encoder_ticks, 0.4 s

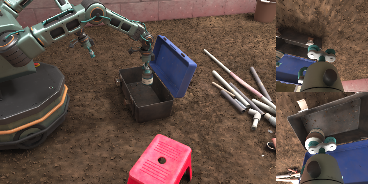R joints 114 8 3 63 11 -50 4, 684 -316 272, 0 -1 -100, 31 95 -1, 0. L joints 127 0 42 114 31 2 0, 502 22 285, 32 -15 -94, 30 95 -5, 40. Torso joints 29. Camera 10 -1189 904, 47 66 -58, 82 -58 0
3350,2134,2086,2767,2172,1476,2091,0,3496,2052,2529,3343,2405,2068,2049,40,29

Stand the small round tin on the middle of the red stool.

3448,2224,2019,2904,2147,1524,2015,0,3496,2052,2529,3344,2405,2069,2049,40,29
